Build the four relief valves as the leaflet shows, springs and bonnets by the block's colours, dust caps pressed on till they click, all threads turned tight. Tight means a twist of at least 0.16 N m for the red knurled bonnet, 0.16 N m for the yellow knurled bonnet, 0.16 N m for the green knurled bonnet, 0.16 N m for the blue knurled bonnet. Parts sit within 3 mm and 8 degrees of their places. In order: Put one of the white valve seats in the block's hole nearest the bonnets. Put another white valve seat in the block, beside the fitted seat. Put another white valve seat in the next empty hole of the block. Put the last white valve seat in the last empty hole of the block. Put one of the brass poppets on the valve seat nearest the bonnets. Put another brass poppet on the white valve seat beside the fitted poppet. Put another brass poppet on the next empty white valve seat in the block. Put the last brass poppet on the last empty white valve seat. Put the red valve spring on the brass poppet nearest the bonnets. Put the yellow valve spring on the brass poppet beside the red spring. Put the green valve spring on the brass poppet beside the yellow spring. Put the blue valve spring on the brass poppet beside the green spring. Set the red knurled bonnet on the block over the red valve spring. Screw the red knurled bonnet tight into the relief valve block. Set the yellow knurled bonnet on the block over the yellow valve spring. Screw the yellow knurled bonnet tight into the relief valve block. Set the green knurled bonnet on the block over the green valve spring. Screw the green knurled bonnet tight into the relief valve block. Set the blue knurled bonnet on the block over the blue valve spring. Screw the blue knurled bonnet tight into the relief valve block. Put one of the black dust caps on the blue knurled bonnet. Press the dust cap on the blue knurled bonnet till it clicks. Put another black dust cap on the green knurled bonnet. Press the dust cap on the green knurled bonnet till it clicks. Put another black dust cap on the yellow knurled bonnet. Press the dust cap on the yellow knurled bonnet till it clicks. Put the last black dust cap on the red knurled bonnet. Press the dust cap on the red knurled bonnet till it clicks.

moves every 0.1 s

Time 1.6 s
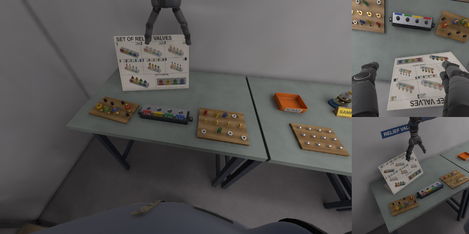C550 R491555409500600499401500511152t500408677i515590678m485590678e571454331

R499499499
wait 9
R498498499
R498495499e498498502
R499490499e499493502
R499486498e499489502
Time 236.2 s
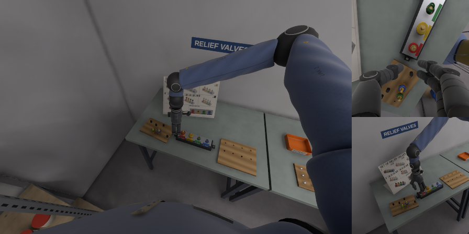C550 R497679376500600500500500400032t500472677i515527678m485527678e593545365

R441510511501505500500
R444508512501505500500
R445507511501504500500e448513507
R452506510501503501500e456509504
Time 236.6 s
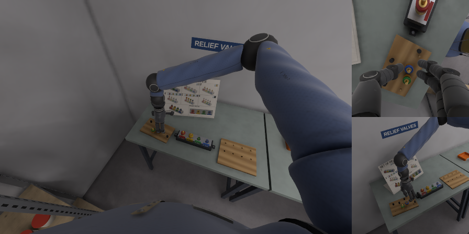C550 R473682381501600499493500400032t500472677i515527678m485527678e569551369

R461505508501502501500
R472502506
R481504503501501500500
R489501502
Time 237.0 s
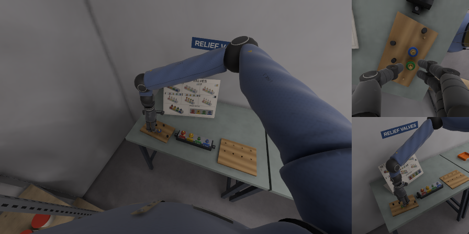C550 R460685384501600500491500400032t500472677i515527678m485527678e557554369

R494500501
R497499499
R498499499
hold
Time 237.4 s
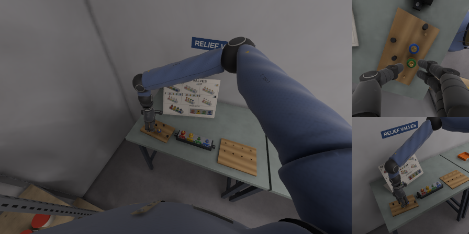C550 R458685385500600500490500400032t500472677i515527678m485527678e556554369

hold
hold
R500505499
R499512498
R499517498
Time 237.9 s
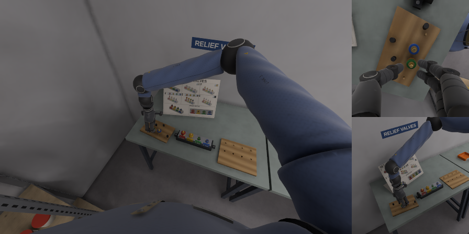C550 R458687385500600500490500400032t500472677i515527678m485527678e555556369

R499517499500500500500
R500513499
R500508499
R499503499
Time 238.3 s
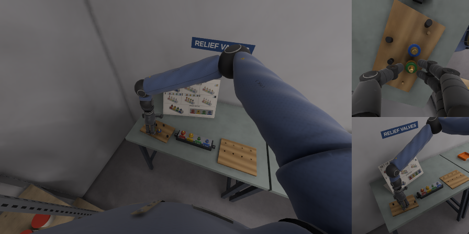C550 R458694384500600500490500400032t500472677i515527678m485527678e555560369

R499500499
hold
hold
Rt500505500i500496501m500494500
hold
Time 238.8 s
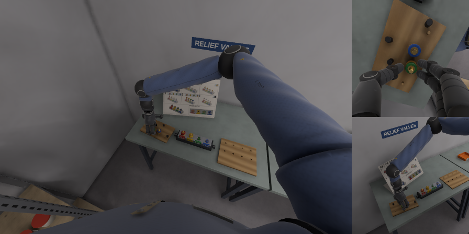C550 R458694384500600500490500400031t500473677i515526678m485526678e555561369

Rt500505500i500495500m500494500
Rt500505500i500494500m500494500
Rt500501500i500494500m500499500
Ri500498499m500499499
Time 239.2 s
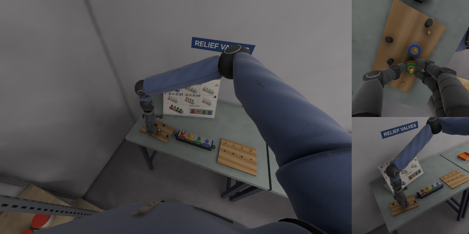C550 R458694385500600500490500400022t500477677i515521679m485521679e555561369

Rt500505498i500498498m500495498
Rt500509497i500496498m500493498
hold
Ri500495498
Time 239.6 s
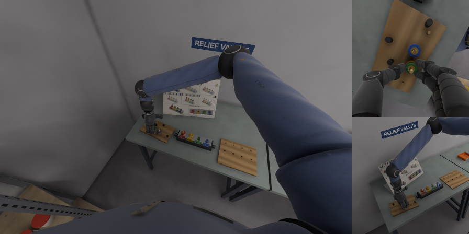C550 R458694384500600500490500400020t500478677i515521678m485520678e555561369

R499494499m500493498
R500486499i500494498
R504475497500499500500t500508497
R511464492500497500500
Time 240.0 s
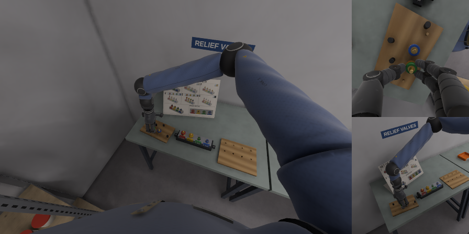C550 R459689384500600500491500400020t500478677i515521678m485520679e557557369

R523463486500486499500t500509496m500492497e524467501
R537472479500471498500t500510497i500493498m500491497e529463499
R545484475500460496500
R547494475501456495500
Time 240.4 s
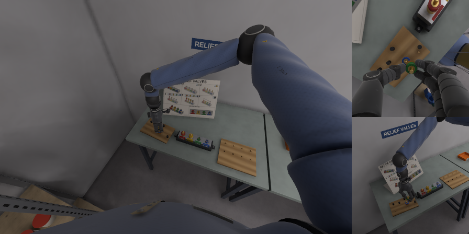C550 R473678377502600502528501404019t500478676i515521678m485520678e568544369

R544500477501455495500
R543500480502455495500
R543501482503456495500e526478493
R543501484503456496500e530480492
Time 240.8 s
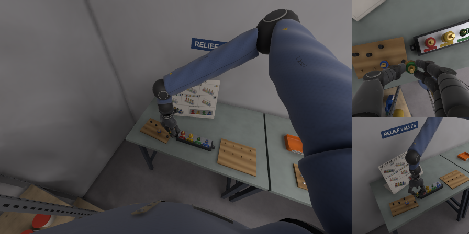C550 R492678369505599509581501441019t500479677i515521678m485520678e578533367

R543500486503456497500e537482490
R542498489504457498500e545483488
R542501488503459499500e543483486
R540499491503462499500e547482483
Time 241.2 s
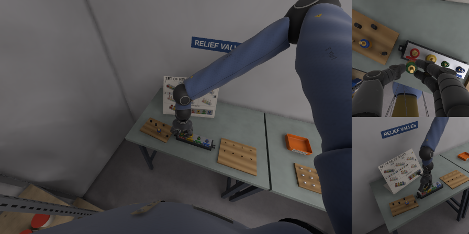C550 R511678364500599516600500501019t500479677i515521678m485520678e595524362

R538500492503464500500e553490480
R537501492503465501500e560497476
R538499493503467501500e564499472
R538500494503469501500e563501469
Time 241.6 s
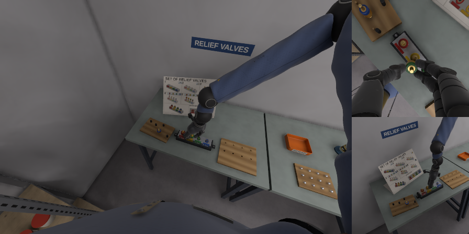C550 R527678361489598518586500550019t500479677i515521678m485520678e618521353

R537500495501471501500e559502467
R532500496500476500500e555511468
R523499497500485500500e547520472
R515499498500492500500e536522478
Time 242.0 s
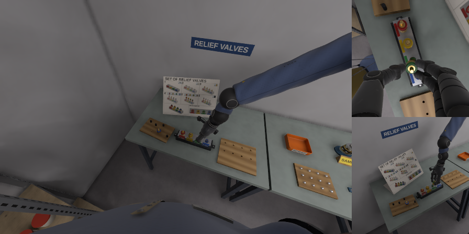C550 R540679360482597514564500577019t500479677i515521678m485520678e639525340

R509499499e523518485
R503499499500499499500e515513491
Re507507496
hold
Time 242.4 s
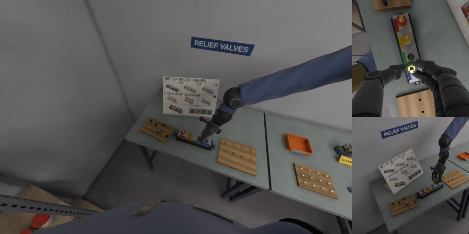C550 R543679360482597514562500579019t500479677i515521678m485520678e645530336

hold
R500499499
hold
hold
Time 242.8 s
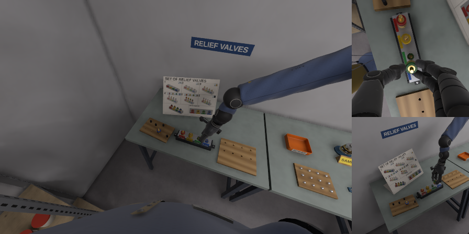C550 R543679360483598514562500579019t500479677i515521678m485520678e646530336

hold
R498499499
R496500500e505506498
R495502501e504512499
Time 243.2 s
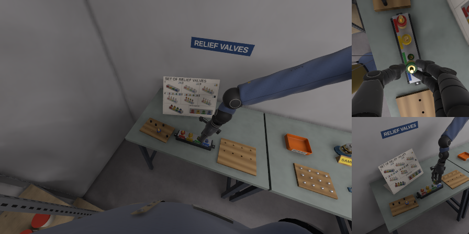C550 R543679360483598514562500579019t500479677i515521678m485520678e646531337

R495503501e506513498
R495502502501499500500e505512498
R495502501e505511498
R495501502e503510499
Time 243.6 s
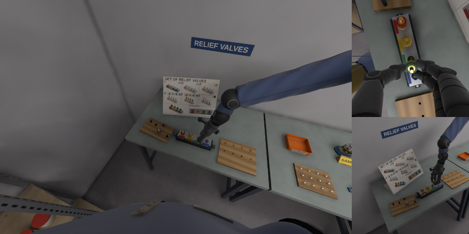C550 R541681361482597514561500579019t500479677i515521678m485520678e646536337

R495501502e501506500
R495500502e499504501
R495499502e499501501
R495498502
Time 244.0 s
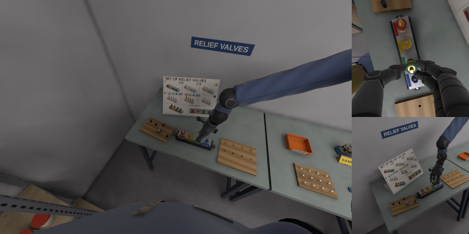C550 R540681362482597514561500579019t500479677i515521678m485520678e645537338

R496498502
R497499501
hold
R498500499498500498500
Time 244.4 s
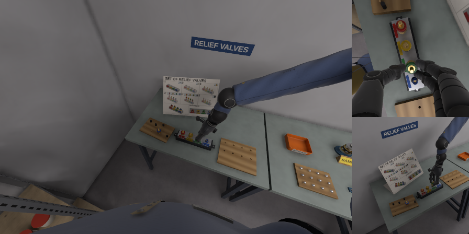C550 R539681363483598514561500579019t500479677i515521678m485520678e644537339

R497500500496501495500
R495500502494501492500
R495500502493500491500
R495500502493500491500
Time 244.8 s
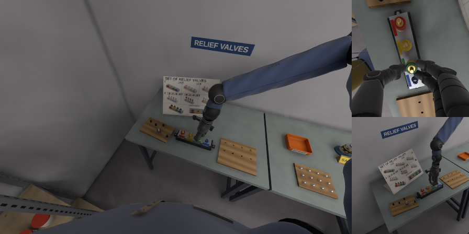C550 R538682363493600505562500579019t500479677i515521678m485520678e633534346

R496501501494500492500
R497502500496500494500
R499502499
R499503499
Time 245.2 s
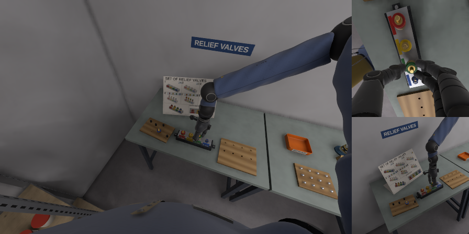C550 R538684363500600500562500579019t500479677i515521678m485520678e625533351

R499503498
R499503499
R499502499
R499501499
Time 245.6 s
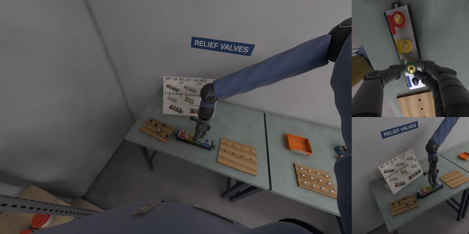C550 R538685363500600500562500579019t500478677i515521678m485519678e624535352

R499500499
hold
hold
R499500499500511500500
R498500500500524500500e504507499
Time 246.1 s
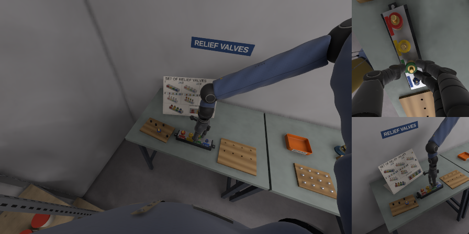C550 R538685364500600500570500572019t500478677i515520678m485519678e624535352

R499500500500537500500
R499500500500545501500
R499500500500549501500e511514495
R499500500500550500500
